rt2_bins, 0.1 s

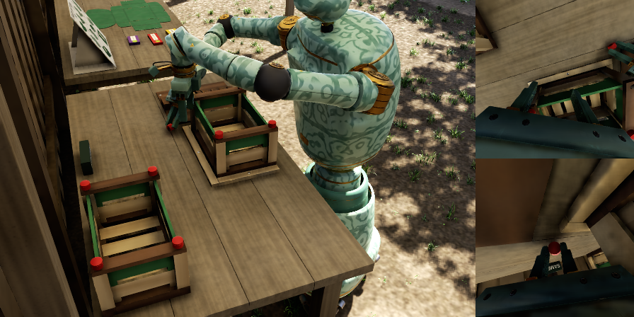R 578 -219 23, 56 45 -70, -52 85 14, 22. L 571 5 196, -1 0 -100, -51 -86 0, 66. Base. Camera 837 1157 869, -28 -76 -59, -94 35 0

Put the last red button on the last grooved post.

0 136 121 134 124 126 128 255 128 128 128 128 128 128 102 128 128 128
